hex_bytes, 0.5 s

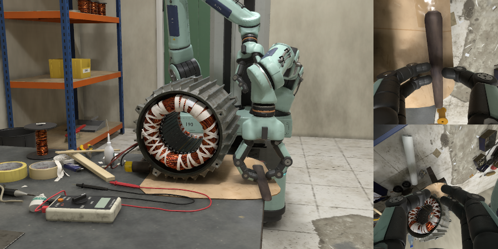R 235 173 1513, -4 83 -56, 75 -34 -57, 22, tips 0 -23 177, 15 21 178, -15 21 178. L 203 377 1073, 0 100 0, 100 0 -6, 20, tips 0 24 159, 15 -19 160, -15 -19 161. Camera 390, 0 21 98, 100 0 0

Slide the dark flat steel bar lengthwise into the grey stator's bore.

800800800800800800DAD8008008008008008008008008008018087D5800800800F758007CA7E580082A7EE80082A7DF
